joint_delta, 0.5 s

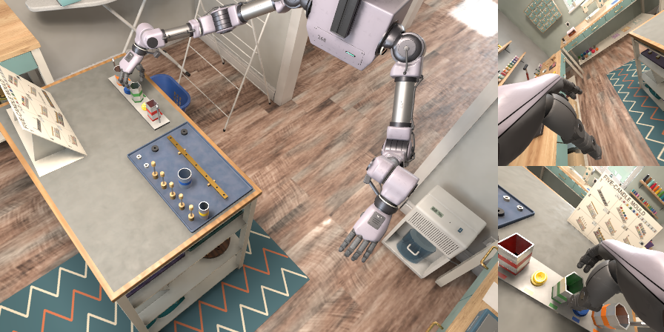R joints 20 51 56 60 -52 -21, 492 -693 116, 1 1 -100, 99 -15 1, 55, tips 15 12 124, 24 82 125, 5 82 125, -11 40 64, -27 38 58. L joints 32 28 98 28 -92 4, 592 425 293, 0 0 -100, -100 0 0, 96, tips 15 12 123, 26 -105 124, 5 -106 125, -16 -106 122, -40 -102 103. Torso joints 784. Base. Camera 1203 394 1292, -49 -30 -82, -62 78 9

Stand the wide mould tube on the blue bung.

R452498698456427608507t500496500i500504500m500504500r500500501l500499501 B500500500
